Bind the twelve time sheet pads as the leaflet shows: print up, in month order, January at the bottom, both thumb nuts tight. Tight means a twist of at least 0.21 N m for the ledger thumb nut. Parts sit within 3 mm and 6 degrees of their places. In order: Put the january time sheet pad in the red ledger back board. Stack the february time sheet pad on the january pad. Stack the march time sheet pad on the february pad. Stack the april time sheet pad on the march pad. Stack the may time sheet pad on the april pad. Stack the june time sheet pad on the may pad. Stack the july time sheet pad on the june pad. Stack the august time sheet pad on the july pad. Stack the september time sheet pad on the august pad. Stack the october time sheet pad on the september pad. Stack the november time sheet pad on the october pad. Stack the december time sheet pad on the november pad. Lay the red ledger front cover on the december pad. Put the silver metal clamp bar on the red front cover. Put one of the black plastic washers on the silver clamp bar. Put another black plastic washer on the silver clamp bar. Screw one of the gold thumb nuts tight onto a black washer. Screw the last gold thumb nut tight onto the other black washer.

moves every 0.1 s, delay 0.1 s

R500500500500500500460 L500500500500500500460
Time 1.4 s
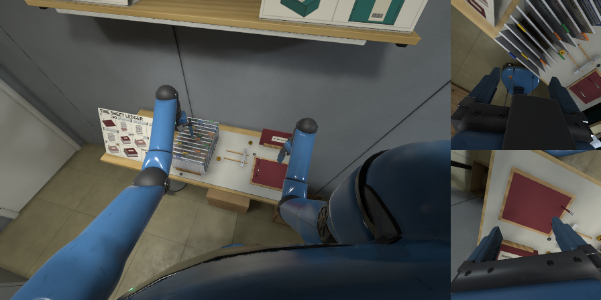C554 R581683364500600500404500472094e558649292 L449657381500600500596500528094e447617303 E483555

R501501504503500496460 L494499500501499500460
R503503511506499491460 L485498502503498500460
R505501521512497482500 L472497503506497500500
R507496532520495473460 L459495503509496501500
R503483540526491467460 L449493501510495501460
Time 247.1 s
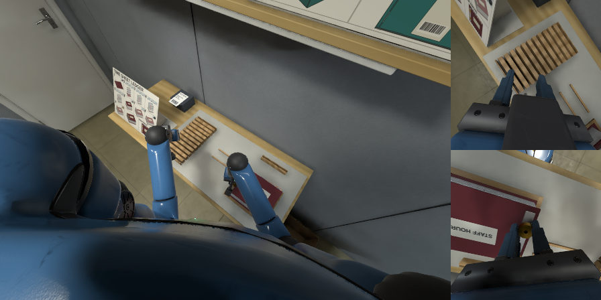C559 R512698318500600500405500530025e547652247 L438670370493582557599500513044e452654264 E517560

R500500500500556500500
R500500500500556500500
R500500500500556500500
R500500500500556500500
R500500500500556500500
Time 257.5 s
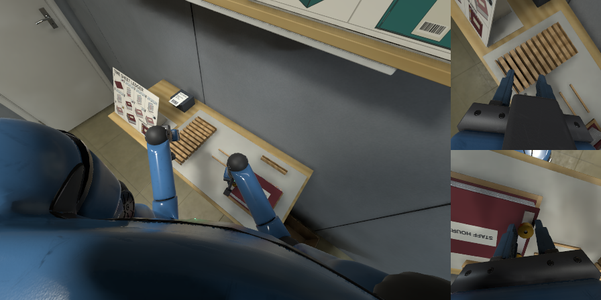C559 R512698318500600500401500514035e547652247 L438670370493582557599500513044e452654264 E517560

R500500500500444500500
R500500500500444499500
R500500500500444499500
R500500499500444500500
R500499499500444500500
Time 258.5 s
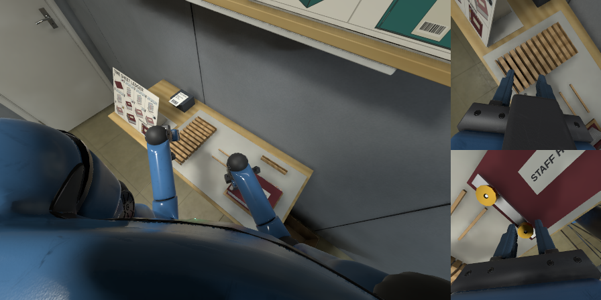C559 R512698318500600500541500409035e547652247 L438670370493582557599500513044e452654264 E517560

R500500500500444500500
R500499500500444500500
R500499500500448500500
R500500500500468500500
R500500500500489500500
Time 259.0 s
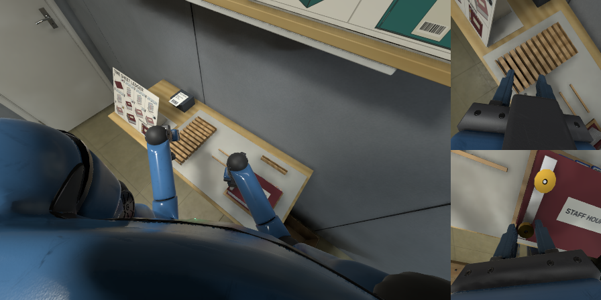C559 R512698318500600500599500490035e547652247 L438670370493582557599500513044e452654264 E517560

hold
hold
R500500499500501500465
hold
hold
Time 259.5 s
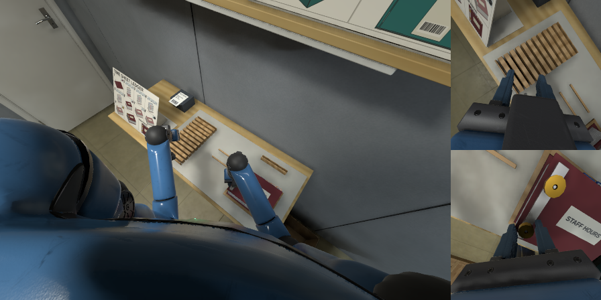C559 R512698318500600500600500499035e547652247 L438670370493582557599500513044e452654264 E517560

hold
hold
hold
hold
hold
R500499500500503500500
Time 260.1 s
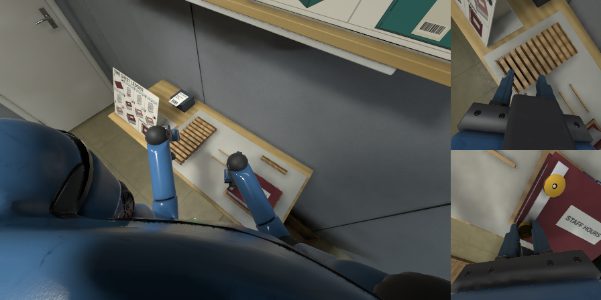C559 R512698318500600500600500499025e547652247 L438670370493582557599500513044e452654264 E517560

R500500500500521500500
R500500500500541500500
R500500500501549500500
R500500500501550500500
R500500500500551500500
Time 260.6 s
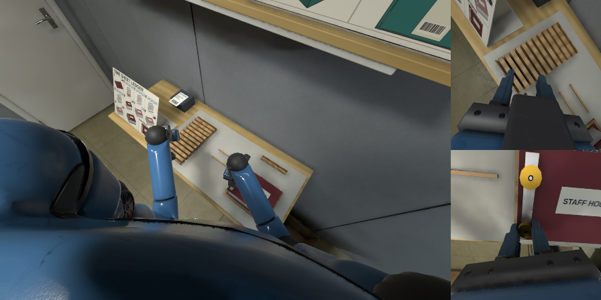C559 R512698318500600500587500451025e547652247 L438670370493582557599500513044e452654264 E517560

R500500500500551500500
R500500500500551500500
R501499500500551500500
R501500500500551500500
R501500500500549500500
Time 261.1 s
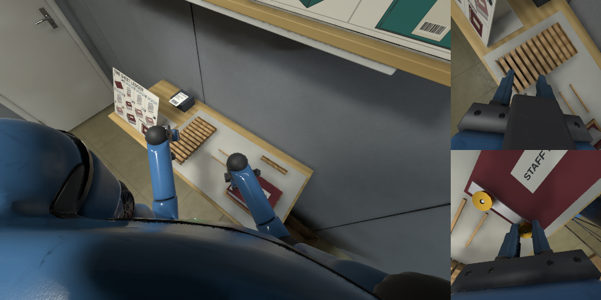C559 R512698318500600500509500400025e547652247 L438670369493582557599500513044e452654263 E517560

R501500500500537500500
R501500499500524500500
R500500499500518500500
R500500499500517500500
R501500499500517500500
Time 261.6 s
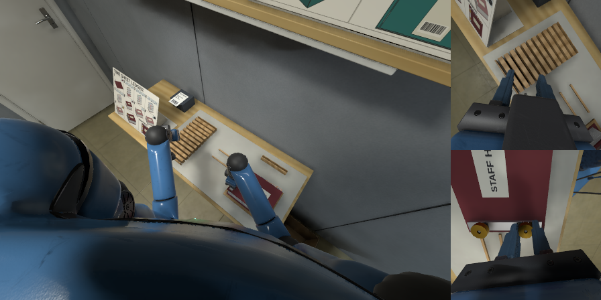C559 R512698318500600500448500414025e547652247 L438670369493582557599500513044e452654263 E517560

R501500499500519500500
R501500499500531500500
R500499499500541500500
R500499499500535500500
R500499499500524500500
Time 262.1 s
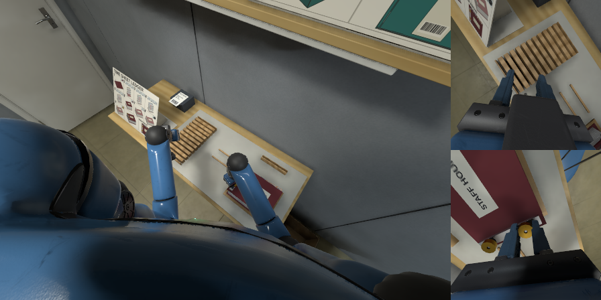C559 R512698318500600500413500451025e547652247 L438670369493582557599500513044e452654263 E517560

R500499499500519500500
R500499499500517500500
R500499499500517500500
R500500499500519500500
R500500499500531500500
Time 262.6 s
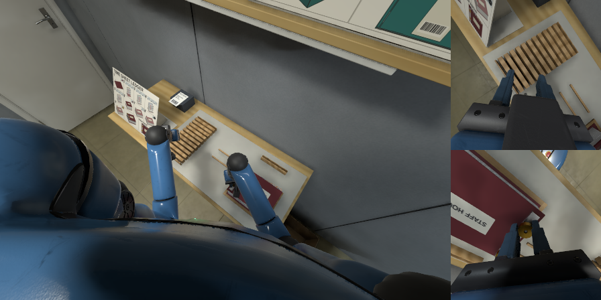C559 R512698318500600500401500487025e547652247 L438670369493582557599500513044e452654263 E517560

R500500499500541500500
R500500499500531500500
R500500499500515500500
R500500499500508500500
R500500499500506500500
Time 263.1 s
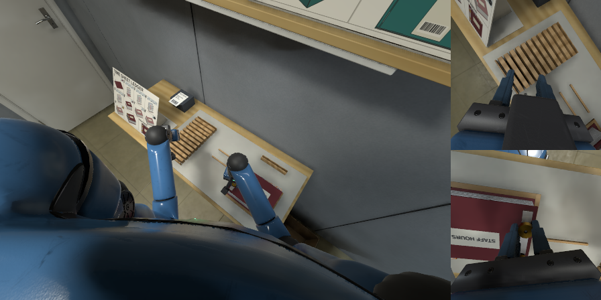C559 R512698318500600500407500537025e547652247 L438670369493582557599500513044e452654263 E517560

R500500499500506500500
R500499499500506500500
R500499499500506500500
R500499499500506500500
R500499499500506500500
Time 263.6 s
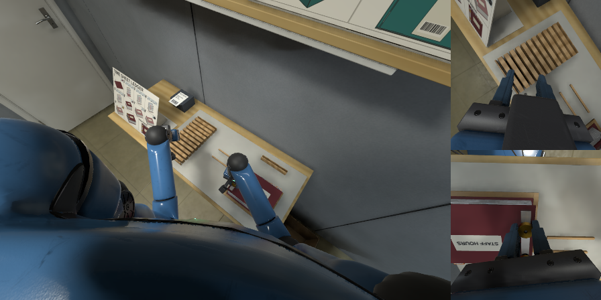C559 R512698318500600500412500548025e547652247 L438670369493582557599500513044e452654263 E517560

R500499499500506500500
R500499499500507500500
R500499499500507500500
R500499499500511500500
R500499499500516500500
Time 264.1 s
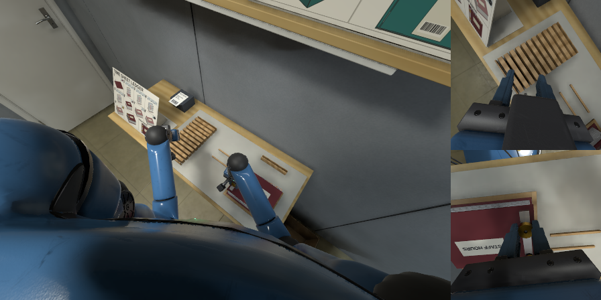C559 R512698318500600500418500558025e547652247 L438670369493582557599500513044e452654263 E517560

R500499499500518500500
R500499499500517500500
R500499499500513500500
R499499499500509500500
R499499499500507500500
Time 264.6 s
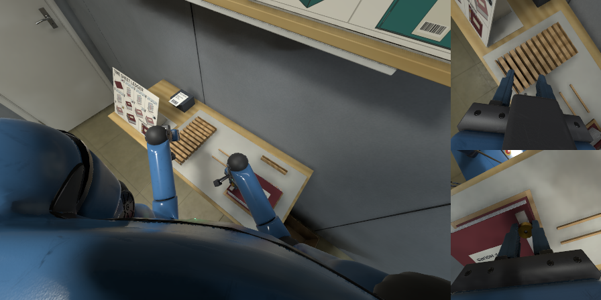C559 R512698318500600500438500578025e547652247 L438670369493582557599500513044e452654263 E517560

R499499499500506500500
R500500499500506500500
R500500499500507500500
R500500499500511500500
R499500499500516500500
